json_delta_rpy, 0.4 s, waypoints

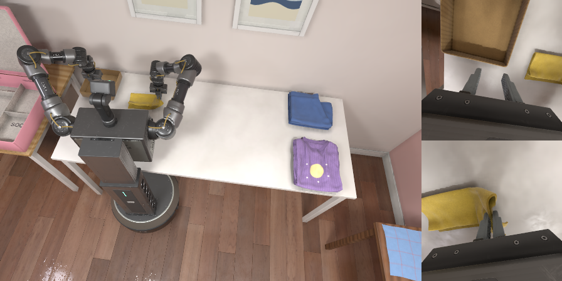R 482 -148 868, 0 8 -100, -2 -100 -8, 7. L 495 242 971, 8 -1 -100, -9 -100 0, 46. Base. Camera -659 -468 2344, 48 -2 -88, 2 -100 4

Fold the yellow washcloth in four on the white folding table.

{"right": {"position": {"x": 1.0, "y": 27.7, "z": 25.6}, "rotation": {"roll": -2.1, "pitch": 0.0, "yaw": 0.0}, "grip": 0.00}, "left": {"position": {"x": -0.2, "y": 0.0, "z": -0.1}}}
